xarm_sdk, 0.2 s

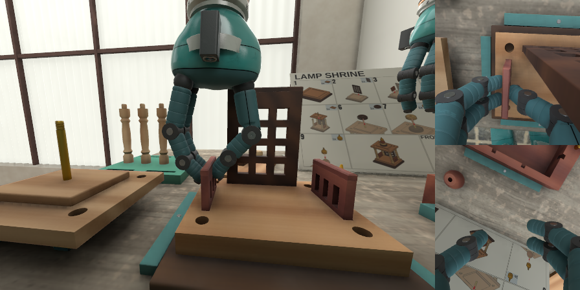R 399 -404 152, 0 0 -100, -22 98 0, 45, tips 0 -32 145, 12 30 146, -12 30 146. L 354 -30 69, 2 5 -100, -26 -96 -5, 1, tips 0 8 144, 12 -11 146, -12 -10 147. Base. Camera 183 -13 117, 98 -14 -14, -14 -99 0
right.set_servo_cartesian([399.4, -404.1, 151.6, 179.9, -0.1, -167.2])
right.set_gripper_position(301)
right.move_thumb(0.0, -31.6, 145.3)
right.move_index(11.5, 30.1, 146.4)
right.move_middle(-11.5, 30.1, 146.4)
left.set_servo_cartesian([353.8, -29.5, 69.2, -177.1, -0.6, -15.0])
left.set_gripper_position(9)
left.move_thumb(0.0, 7.8, 144.2)
left.move_index(11.5, -10.6, 146.2)
left.move_middle(-11.5, -10.4, 146.5)
base.move(0.0, 0.0, 0.0)

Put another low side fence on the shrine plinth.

right.set_servo_cartesian([399.5, -404.1, 151.4, 179.9, -0.1, -167.2])
right.set_gripper_position(304)
right.move_thumb(0.0, -31.9, 145.4)
right.move_index(11.5, 30.4, 146.4)
right.move_middle(-11.5, 30.4, 146.4)
left.set_servo_cartesian([353.9, -29.4, 67.9, -177.2, -0.6, -15.0])
left.set_gripper_position(14)
left.move_thumb(0.0, 8.7, 144.1)
left.move_index(11.5, -11.6, 146.2)
left.move_middle(-11.5, -11.4, 146.5)
